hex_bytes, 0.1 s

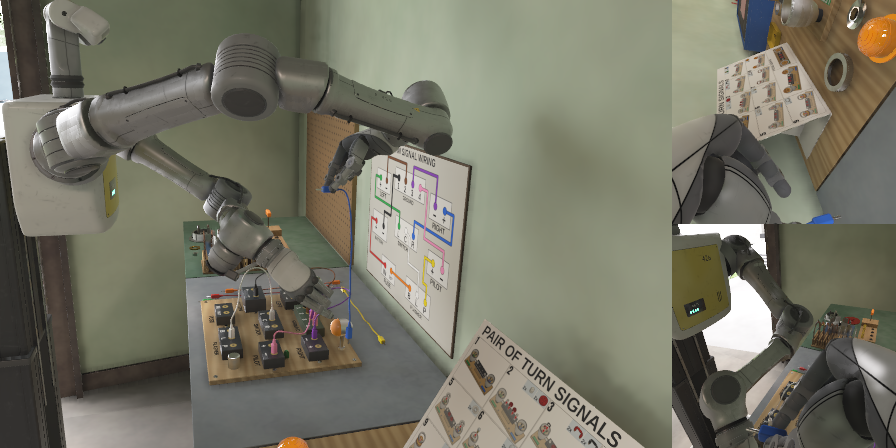R -2 209 1040, -53 81 -26, -43 0 90, 1, tips 16 37 134, 17 61 136, 7 48 68, -11 46 60. L -13 474 1032, 63 71 33, -47 0 89, 14, tips 15 -29 134, 16 -72 136, 7 -47 80, -11 -44 71. Base. Camera 680, 1 27 96, 100 -3 0

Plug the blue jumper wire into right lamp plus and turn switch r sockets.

80F80A7FB800800800FF58008008008008008008008008008008008007FD810802800800800DD0800800800800800800800800800800800800800800800
